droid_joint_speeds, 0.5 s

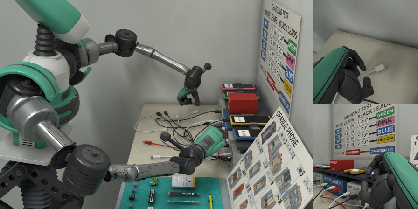R joints 70 40 -88 86 -124 -25 -132, 593 23 130, 22 89 -40, 67 16 72, 7, tips 17 31 106, 18 63 107, 6 43 74, -10 40 66, -21 39 60. L joints 105 56 -118 80 -111 92 -10, 534 487 54, 34 20 -92, 70 -71 11, 6, tips 18 -32 106, 18 -62 108, 6 -43 74, -10 -40 66, -21 -39 59. Torso joints 228. Base. Camera 504 -1184 714, -8 93 -36, 100 8 -2

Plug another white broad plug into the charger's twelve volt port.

[0.00, 0.00, 0.00, 0.00, 0.00, 0.00, 0.00, 0.93, 0.000, 0.000, 0.000, 0.000, 0.000, 0.000, 0.000, 0.000, 0.000, 0.000, 0.000, 0.000, 0.000, 0.000, 0.000, -0.16, -0.08, 0.00, -0.26, 0.07, -0.07, 0.06, 0.94, 0.000, 0.000, 0.000, 0.000, 0.000, 0.000, 0.000, 0.000, 0.000, 0.000, 0.000, 0.000, 0.000, 0.000, 0.000, 0.000, 0.000, 0.000, 0.000]
